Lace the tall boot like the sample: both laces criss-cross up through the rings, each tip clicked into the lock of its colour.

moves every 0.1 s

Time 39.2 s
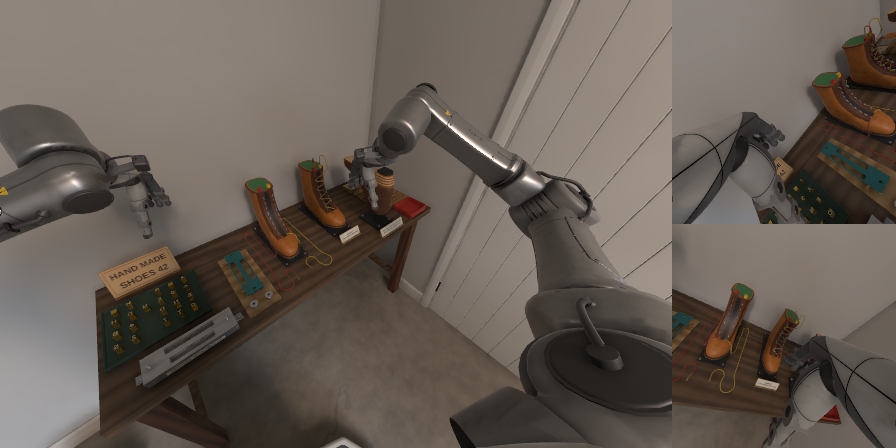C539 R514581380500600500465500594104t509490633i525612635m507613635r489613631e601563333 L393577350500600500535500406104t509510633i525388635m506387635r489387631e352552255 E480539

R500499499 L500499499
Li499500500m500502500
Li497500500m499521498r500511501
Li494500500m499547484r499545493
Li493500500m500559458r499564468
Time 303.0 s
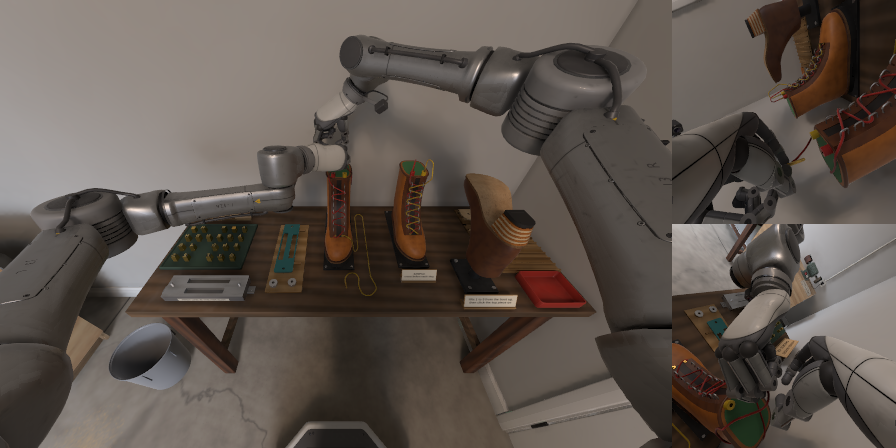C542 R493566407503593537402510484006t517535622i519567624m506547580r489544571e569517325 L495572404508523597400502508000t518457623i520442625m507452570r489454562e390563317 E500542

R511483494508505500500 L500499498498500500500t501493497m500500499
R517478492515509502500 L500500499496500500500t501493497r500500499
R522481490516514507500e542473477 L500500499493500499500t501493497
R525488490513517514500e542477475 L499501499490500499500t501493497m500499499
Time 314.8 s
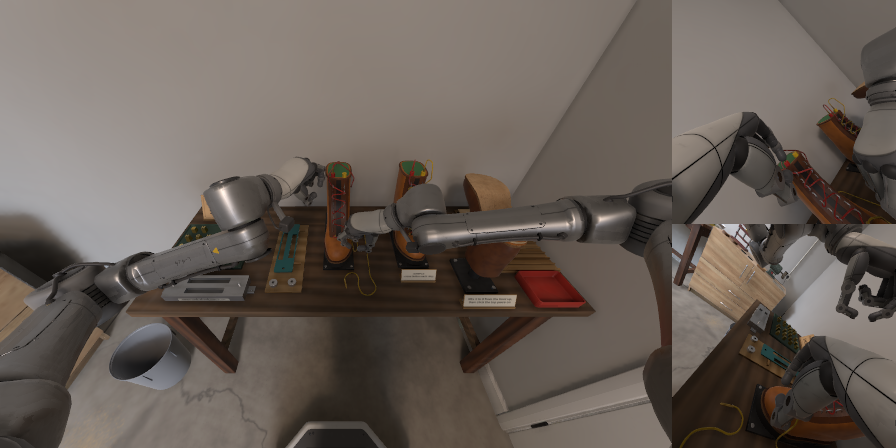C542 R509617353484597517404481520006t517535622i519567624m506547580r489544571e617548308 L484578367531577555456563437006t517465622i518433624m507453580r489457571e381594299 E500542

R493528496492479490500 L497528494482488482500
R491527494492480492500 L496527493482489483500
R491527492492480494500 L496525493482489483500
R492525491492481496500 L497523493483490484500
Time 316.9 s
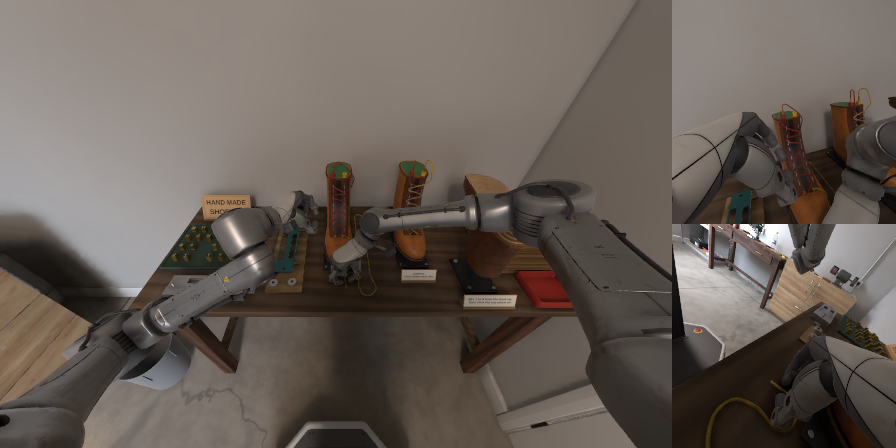C542 R504652348503599487403500475005t517535622i519566623m506547580r489544571e591561323 L482598362555577532501538407006t517465622i518433624m507453580r489457571e388615286 E500542

Rt501505500i500496500
hold
Ri500496501
Rt500504501i500497501
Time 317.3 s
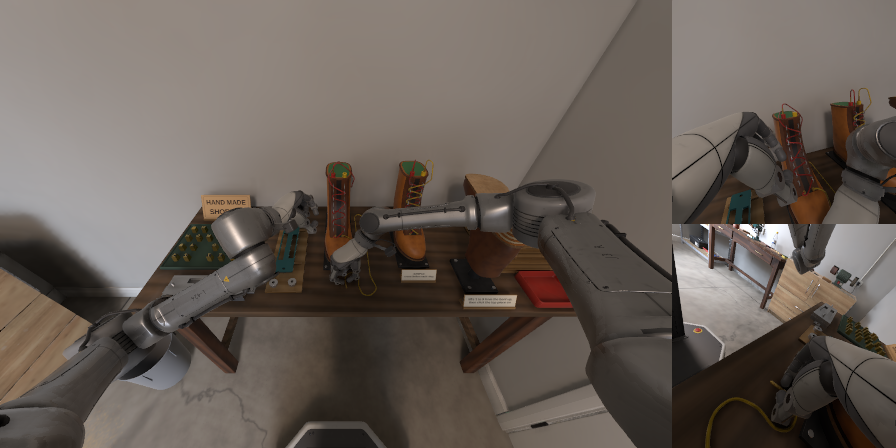C542 R504652348503599487403500475000t518540622i519563623m506547580r489544571e591561323 L482598362555577532501538407006t517465622i518433624m507453580r489457571e388615286 E500542

Rt500504501i500497501
Rt500504501i500496501
Rt501505500i501496500
Ri500496500
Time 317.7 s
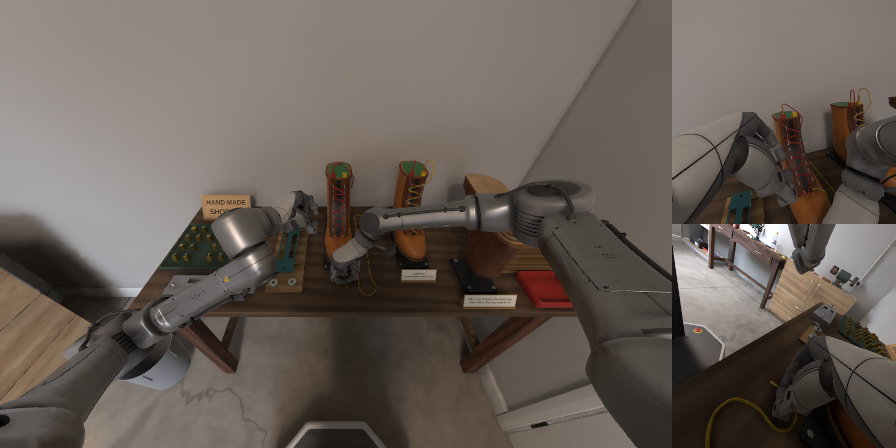C542 R504652348503599487403500475000t519544623i520560624m506547580r489544571e591561323 L482598362555577532501538407006t517465622i518433624m507453580r489457571e388615286 E500542

Rt500501500i499500500
Rt500503499i500497499m500500499r500500499
Rt501505498i501496498m500500497r500500497
hold
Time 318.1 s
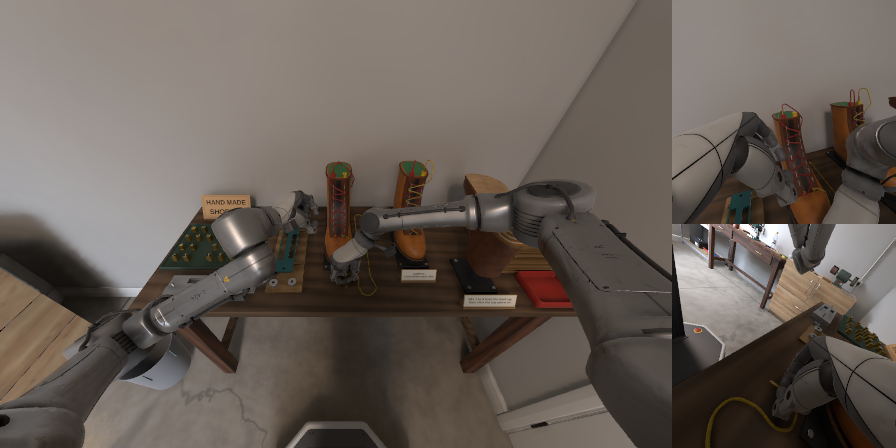C542 R504652348503599487403500475000t519545622i519559623m506547579r489544570e591561323 L482598362555577532501538407006t517465622i518433624m507453580r489457571e388615286 E500542

Rm500500497r500500497
Rt500505498m500500497r500500497
hold
Rt500505498m500500497r500500497
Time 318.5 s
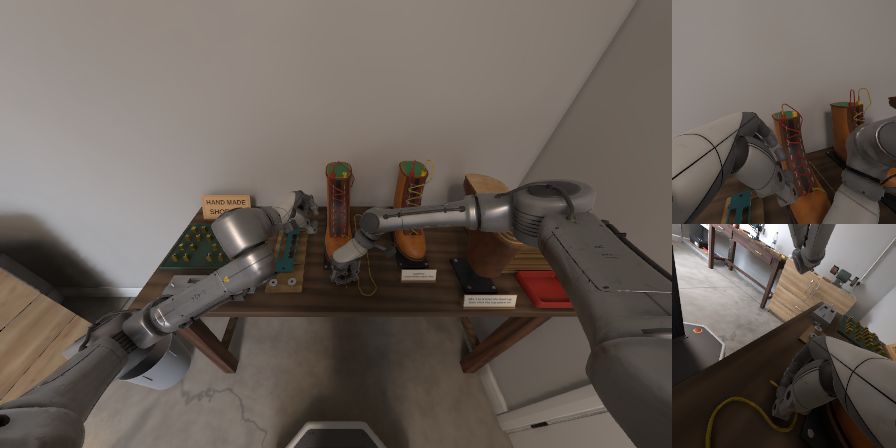C542 R504652348503599487403500475000t519545622i520559623m507547575r489544567e591561323 L482598362555577532501538407006t517465622i518433624m507453580r489457571e388615286 E500542

R501500498m500500497r500501497
R501497498
R501491499500501500500m500501498
R501482500501504502500i500496498m500501498r500501499
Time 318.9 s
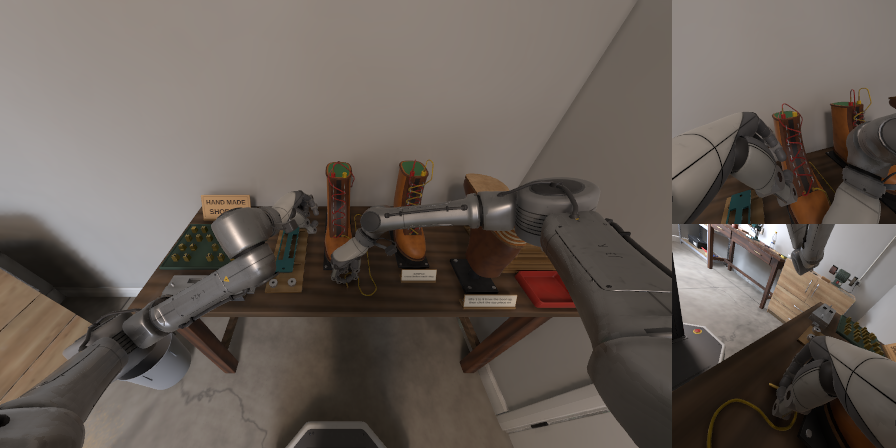C542 R504649348503599487403500477000t519545622i520559623m507548572r489545564e592560322 L482598362555577532501537407006t517465622i518433624m507453580r489457571e388615286 E500542

R501475500503507502500m500501498r500501498
R501472501507509500500t500503499i500498499m500500499r500501499e512469497
R500471501510511499500m500499501r500500501e507459498 L500499499
R499470502511513498500m500499502
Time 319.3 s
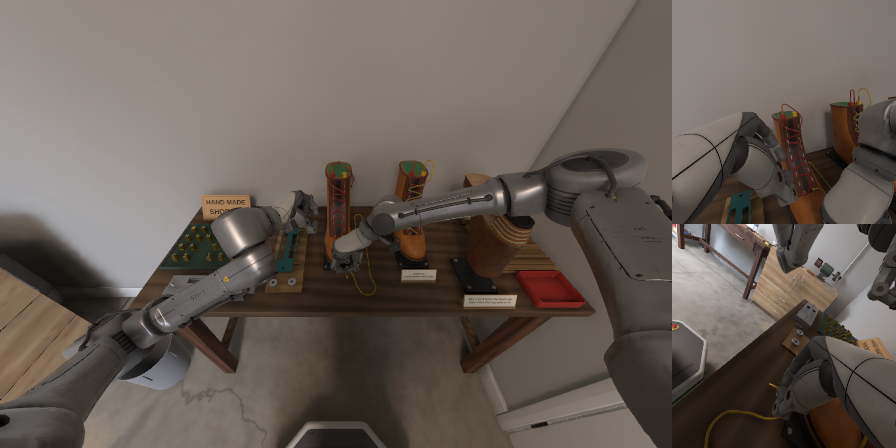C542 R504638349502600497400502491000t519545622i519559623m507548571r489546563e596547321 L482597362555577532501538407006t517465622i518433624m507453580r489457571e388615286 E500542

R500470502510515499500
R500470501509517503500t500504498i500497499e518482489
R500471500508518507500t500505498m500501499r500500499e533514483
R501474500508520511500i501496498m500501498r500500498 L504500498
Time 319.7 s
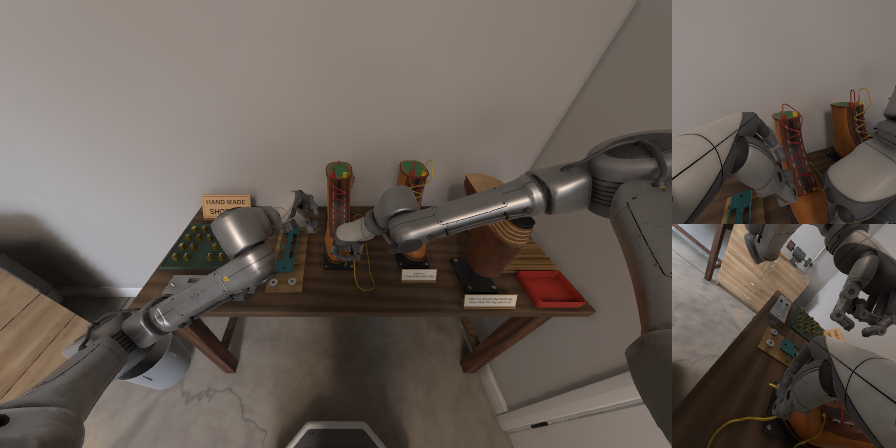C542 R504625351498599510401496516000t519545622i519559623m507548571r489545563e604539317 L483597362555577532501538407006t517465622i518433624m507453580r489457571e388615286 E500542

R502478502510523515500t500505498i501495498m500501497r500501498 L506501497
R502482504512525518500t500505498r500501498 L508503496
R503485505513527521500t500505498m500500498 L509504495
R503487506514530522500 L510505495
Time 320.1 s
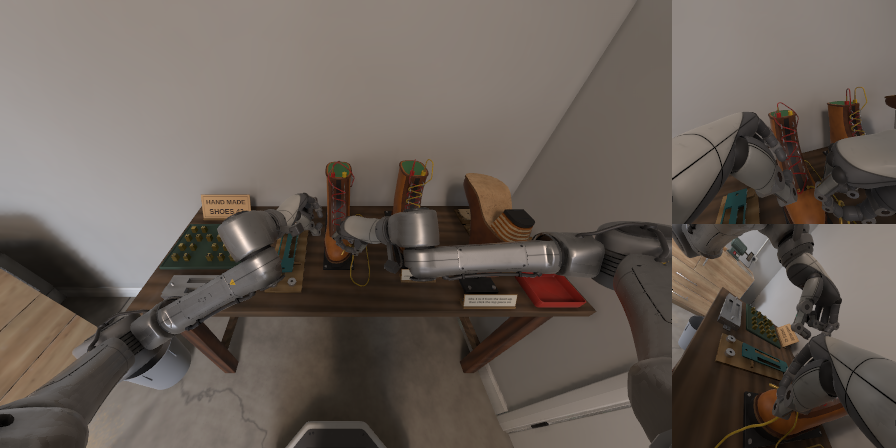C542 R503617353479593531419466547000t519545622i520558623m507548569r489546561e618569304 L486599360555578532501538407006t517465622i518433624m507453580r489457571e391617287 E500542

R503488506514533522500 L510504495
R503487506514535523500 L510504495
R503487505514537522500e458592461 L510505495500500501500
R503487505513539521500e442581467 L510505495
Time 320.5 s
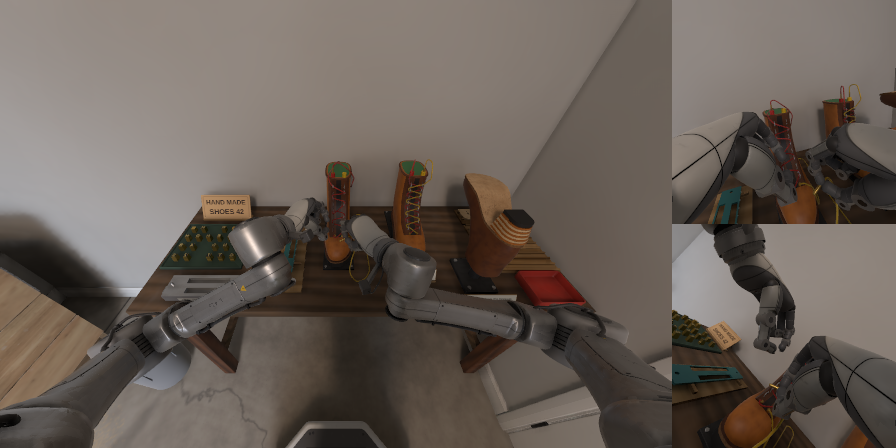C542 R503611356473578556458438566000t519545622i520558623m507548568r489546561e610608288 L490601359554578532501537407006t517465622i518433624m507453580r489457571e395619287 E500542

R502488504511538520500e435566475 L509504495
R501491503507530515500 L506503496
R501495502504520510500 L504501498
R502499501502511505500
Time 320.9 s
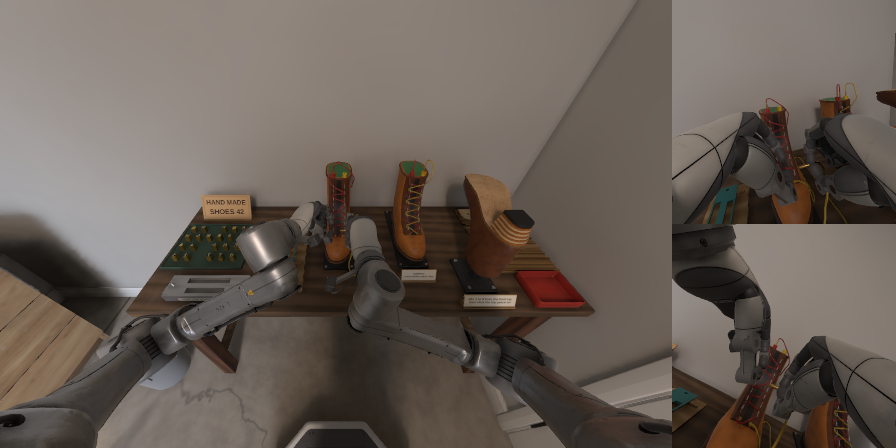C542 R504606358483566573503426567000t519545622i520558623m507548568r489546561e589628281 L493603358554578532501537407006t517465622i518433624m507453580r489457571e398621287 E500542

Rt500505498i500497499
R501501500t500504498 L501499498
Rt500502499i500499500m500500502r500499501
Ri500499499m500499503r500499503
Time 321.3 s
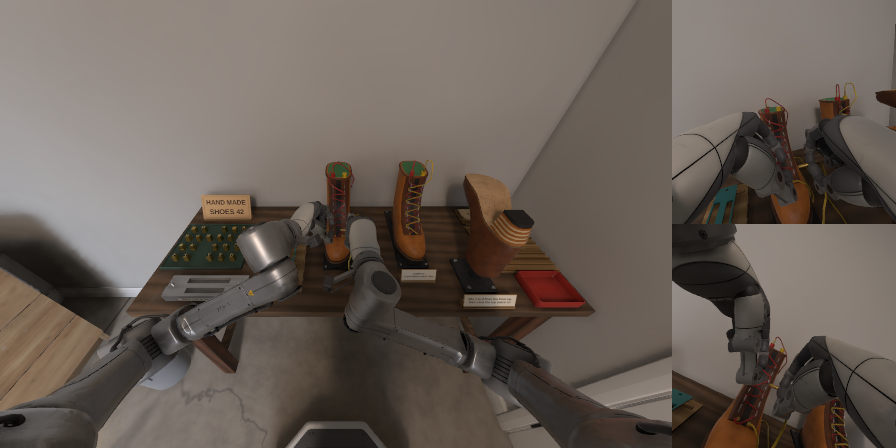C542 R505606359485565574506426567000t519545622i519559623m507548569r489546561e586629280 L493603358554578532501537407006t517465622i518433624m507453580r489457571e398621287 E500542

Rm500499504
Rr500499503
hold
hold
hold
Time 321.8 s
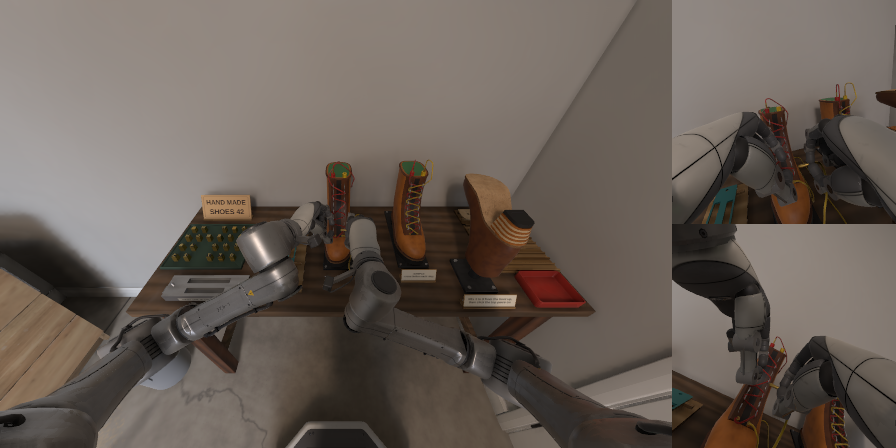C542 R505606359485565574506426567000t519545622i519559623m507547572r489545565e586629280 L493603358554578532501537407006t517465622i518433624m507453580r489457571e398621287 E500542

L507502501500502498500
L514504503500505497500
L516507504500505497500
L514507504500504498500
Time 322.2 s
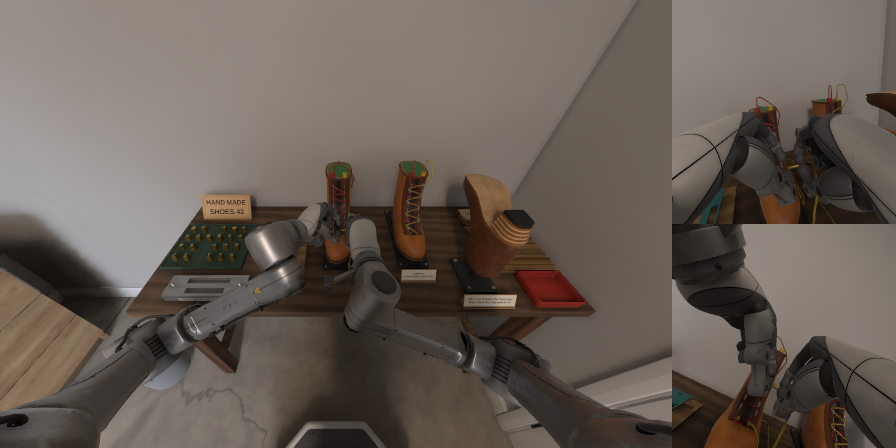C542 R505606359485565574506426567000t519545622i519559623m507547572r489545565e586629280 L499605359558576528497537407006t517465622i518433624m507453580r489457571e400622287 E500542

L510506502
L505503501
L502502500
hold
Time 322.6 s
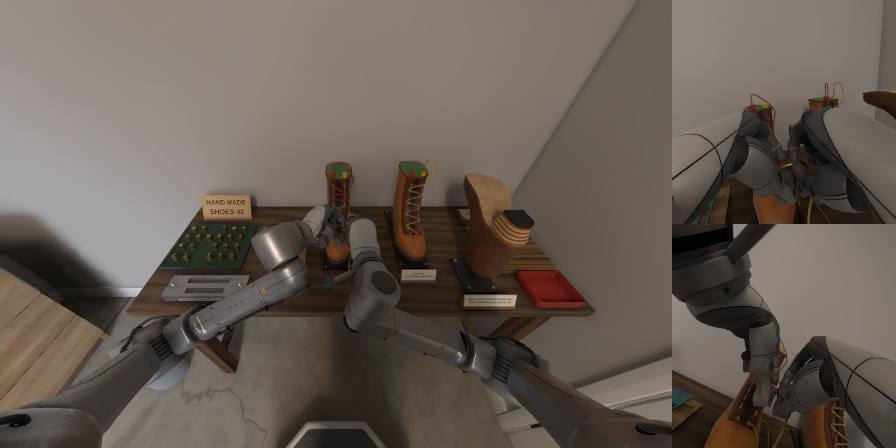C542 R505606359485565574506426567000t519545622i519559623m507547572r489545565e586629280 L501607360559576528496537407006t517465622i518433624m507453580r489457571e402623287 E500542

hold
Lt500498500i500502500
Lt501495500i501506500
hold
Lt501494500i501506500
Lt501494500i500506500
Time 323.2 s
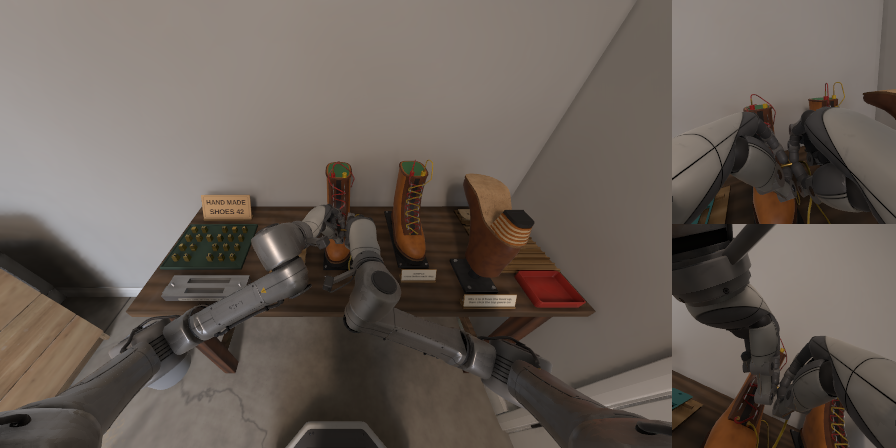C542 R505606359485565574506426567000t519545622i519559623m507547572r489545565e586629280 L501607360559576528496537407000t518461623i519439624m507453580r489457571e402623287 E500542

Lt501494500i500506500
Lt500498499i500502499
Lt500495497i501505496m500500499r500500499
Lt501491495i502509493m500500496r500500497
